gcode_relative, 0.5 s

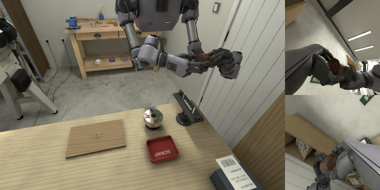R 591 -16 349, 1 100 0, 100 -1 -6, 50, tips 11 14 124, 23 78 125, 5 79 125, -12 43 55, -28 40 51. L 591 15 347, 0 -100 0, -45 0 -89, 50, tips 15 -13 125, 23 -78 126, 5 -77 125, -12 -42 56, -28 -40 51. Base. Camera 1016 -390 600, -73 22 -65, 28 96 2

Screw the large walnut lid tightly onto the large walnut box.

T1 G91 G1 X0.0 Y0.6 Z0.4 A-0.2 B13.0 C0.2 S34.9
T1 M100 (thumb) 3.3 0.3 0.6
T2 G91 G1 X0.0 Y0.8 Z-0.5 A-0.2 B-12.9 C0.2 S35.1
T2 M100 (ring) -0.1 -0.9 0.1
